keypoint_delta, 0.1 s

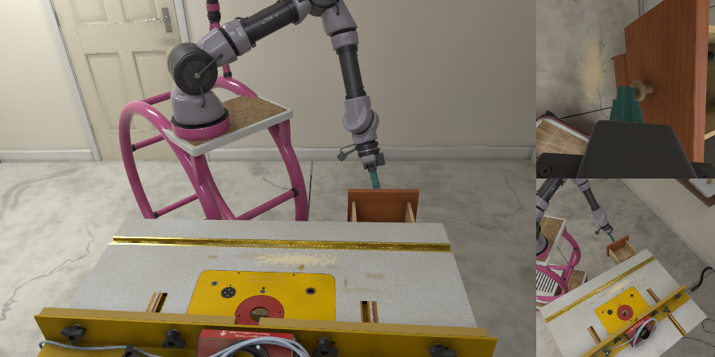R 278 793 1111, 18 87 -46, -28 -41 -87, 0. Camera 1587, -4 53 85, 100 8 0

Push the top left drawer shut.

R496500461499500499499500499
